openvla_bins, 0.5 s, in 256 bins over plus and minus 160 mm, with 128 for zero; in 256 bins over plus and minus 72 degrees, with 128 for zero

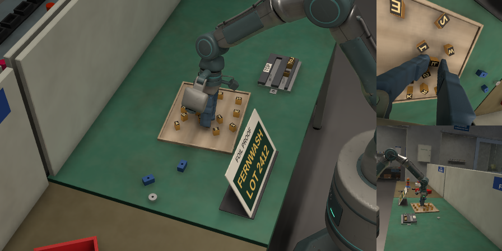R 54 -11 1708, -6 88 48, -32 44 -84, 22. Base. Camera 1225, -3 -71 -70

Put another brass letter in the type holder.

128 129 130 128 128 128 37 128 128 128
